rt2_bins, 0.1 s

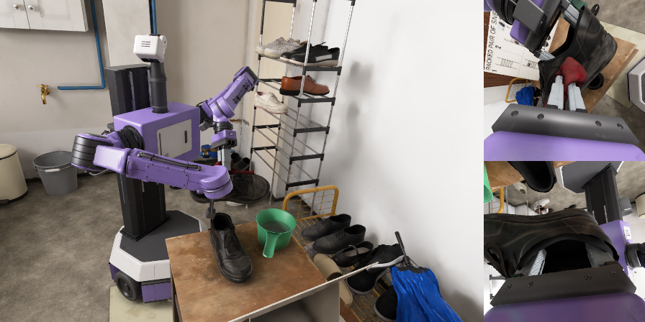R 430 -160 772, -57 61 -55, -71 -70 -5, 76. L 443 -95 818, 40 -44 -80, -81 25 -54, 11. Base. Camera 951 -834 1277, -46 77 -43, 84 54 6

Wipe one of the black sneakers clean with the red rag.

0 128 128 128 128 128 128 0 112 111 127 128 128 128 238 128 128 128
